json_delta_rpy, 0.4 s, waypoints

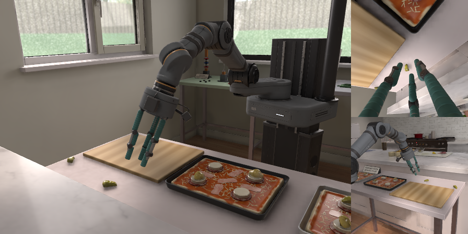R 770 75 90, 40 -10 -91, -13 98 -16, 41. Base. Camera 1102 749 421, -55 -79 -28, -82 57 -2

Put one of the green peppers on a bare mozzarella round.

{"arm": {"position": {"x": 62.8, "y": -49.0, "z": -26.9}, "rotation": {"roll": 1.1, "pitch": -1.4, "yaw": 0.8}}, "base": {"forward": 0.0, "left": 0.1, "turn_left": 0.0}}
